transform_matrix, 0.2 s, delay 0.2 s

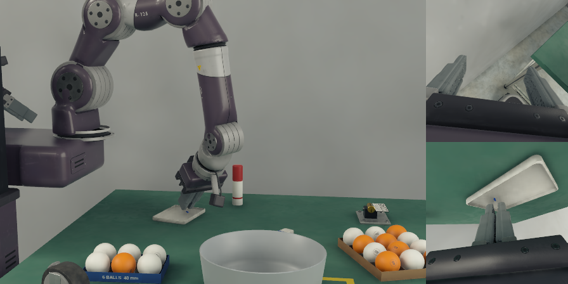R 140 -395 28, 50 46 -73, -68 74 0, 6. L 352 98 192, 50 -62 -61, -75 -66 5, 94. Base. Camera -1092 -669 365, 97 17 -16, 17 -99 0
right matrix: -0.540 -0.675 0.502 0.140 -0.498 0.737 0.457 -0.395 -0.678 -0.003 -0.735 0.028; gripper: 0.006
left matrix: 0.432 -0.752 0.498 0.352 -0.436 -0.657 -0.615 0.098 0.790 0.049 -0.611 0.192; gripper: 0.094
base: 0.000 0.000 0.000

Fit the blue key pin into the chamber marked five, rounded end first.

right matrix: -0.541 -0.675 0.502 0.140 -0.497 0.737 0.457 -0.394 -0.679 -0.003 -0.735 0.025; gripper: 0.008
left matrix: 0.432 -0.752 0.498 0.352 -0.435 -0.657 -0.616 0.098 0.790 0.050 -0.611 0.192
